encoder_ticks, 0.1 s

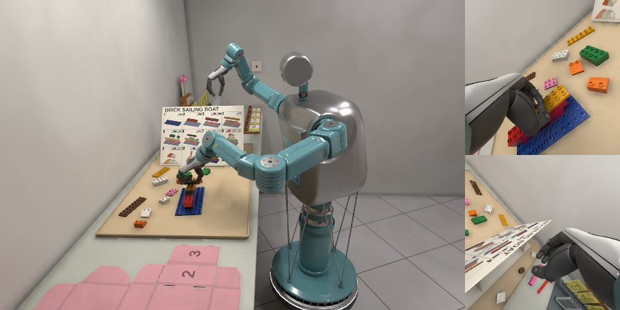R joints 131 70 -66 114 91 -110 49, 424 -349 324, 0 0 -100, 99 -14 0, 16, tips 15 31 124, 21 63 125, 4 62 125. L joints 92 32 -78 99 51 -76 58, 604 100 54, 1 -2 -100, -99 16 -2, 0, tips 17 -40 101, 20 -52 102, 6 -44 69. Torso joints 216. Base. Camera 591 1127 617, -14 -91 -40, -98 18 -5
3540,2841,1301,3342,3085,794,2611,16,15,31,124,21,63,125,4,62,125,3095,2410,1158,3172,2632,1187,2712,0,17,-40,101,20,-52,102,6,-44,69,216,0,0,2048

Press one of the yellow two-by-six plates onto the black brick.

3542,2840,1302,3341,3086,792,2611,17,15,31,124,21,63,125,4,63,125,3117,2405,1150,3163,2656,1173,2707,1,18,-33,106,18,-60,107,6,-44,72,216,0,0,2048
